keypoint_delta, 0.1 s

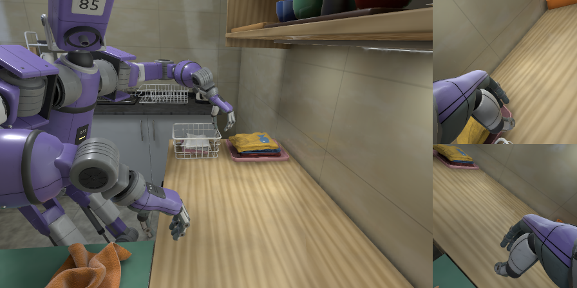R -103 385 432, -4 100 9, 92 0 38, 32, tips 15 23 124, 21 70 125, 4 71 126, -12 70 122. L 33 345 1023, -5 100 2, -96 -6 27, 29, tips 15 -25 124, 21 -69 125, 4 -69 125, -13 -69 121. Base. Camera 528, 1 38 92, 100 -4 0

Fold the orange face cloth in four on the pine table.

R500500500504501501496501498t500500500i500500500m500501500r500500500 L499500501506501497498499499t500499499i500500500m500500500 B500502481
